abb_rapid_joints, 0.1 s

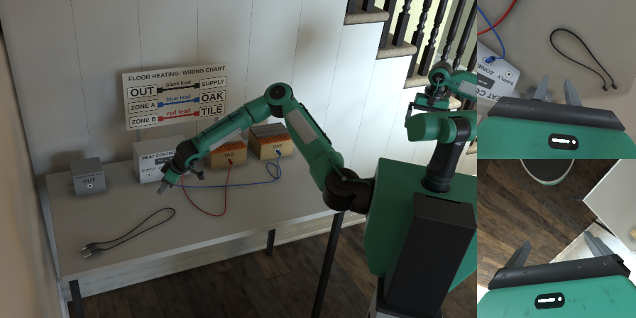R joints 120 17 -89 93 -60 98 -102, 502 6 393, 0 0 -100, 0 100 0, 110. L joints 116 39 101 96 -82 -40 -53, 153 890 119, -2 49 -87, -100 -4 0, 32. Torso joints 608. Base. Camera -1143 284 1226, 80 20 -56, 28 -96 6
T_ROB_R: MoveAbsJ [120.4,17.4,-89.5,93.2,-60.3,97.6,-102.0], vmax, fine, tool0;
T_ROB_R: g_MoveTo 110.0;
T_ROB_L: MoveAbsJ [115.6,38.8,101.4,96.2,-82.3,-40.0,-52.9], vmax, fine, tool0;
T_ROB_L: g_MoveTo 32.4;
Set_torso [607.8];
Set_base [0.0,0.0,0.0];

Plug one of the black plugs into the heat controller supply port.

T_ROB_R: MoveAbsJ [120.6,16.8,-89.4,93.0,-60.2,97.6,-101.6], vmax, fine, tool0;
T_ROB_L: MoveAbsJ [115.4,39.5,101.6,95.4,-82.6,-40.1,-52.6], vmax, fine, tool0;
Set_base [-5.5,13.0,0.0];
